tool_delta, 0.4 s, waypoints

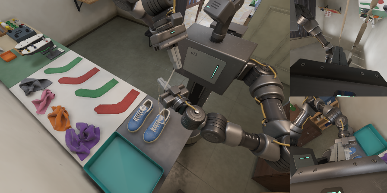R 99 333 356, 34 79 -51, -84 0 -55, 0. L 50 460 394, -50 0 86, -86 0 -50, 0. Base. Camera 920, -4 83 56, 100 4 0

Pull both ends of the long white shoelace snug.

R456422564500500500499 L500500500 B500500500
